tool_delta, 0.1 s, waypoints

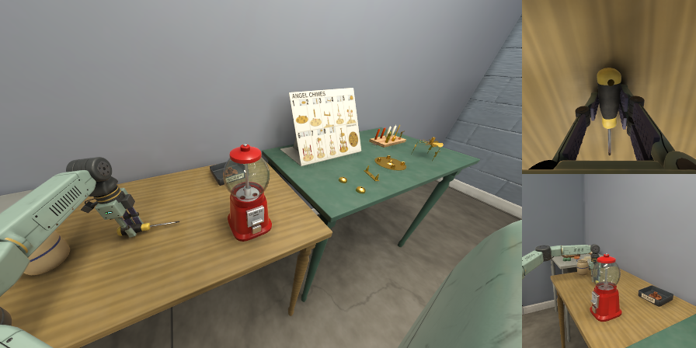R -457 502 414, 6 100 2, -26 0 97, 31. Base. Camera 522, 0 55 84, 100 0 0

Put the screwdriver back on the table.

R500500500499500501488 B500500500
